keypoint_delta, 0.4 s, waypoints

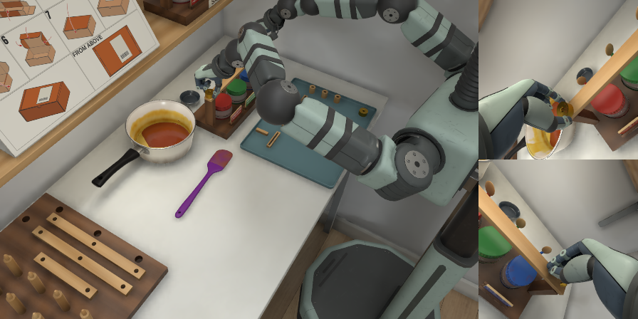R 72 824 1176, 0 100 1, -86 -1 52, 0, tips 13 37 103, 20 41 105, 5 40 104, -8 36 47. L -57 823 965, -1 100 -1, 86 0 -51, 12, tips 9 -21 105, 16 -55 106, 6 -37 58, -8 -35 52. Base. Camera 971, 3 76 65, 100 -3 0

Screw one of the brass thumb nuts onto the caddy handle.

R501507500501499499501499499t501511495i499494498m500495497r500499500 L499501500490500507511499494t495483498i504514496m500500501r500500500 B500501500
